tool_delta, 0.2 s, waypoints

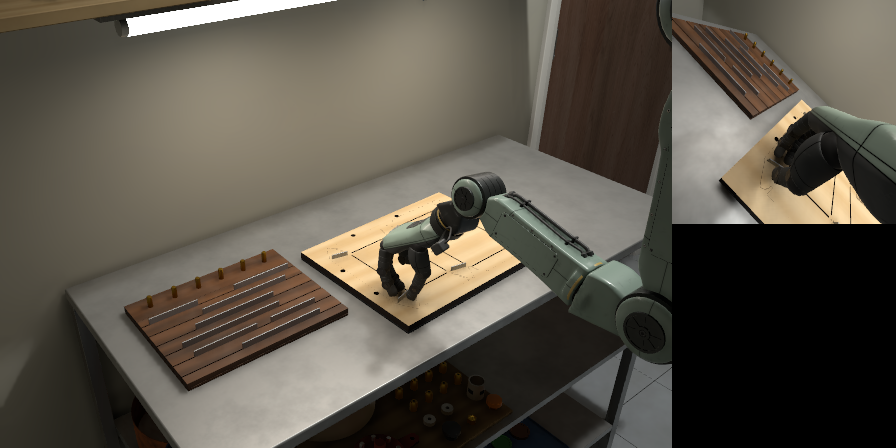R 124 760 1061, 0 100 0, -79 0 62, 14, tips 19 39 148, 31 73 150, 8 72 149, -14 49 72. Camera 798, 0 50 86, 100 1 0

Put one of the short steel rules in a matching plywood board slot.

R500500496500500500502t500499500i500501500m500501500r500499506
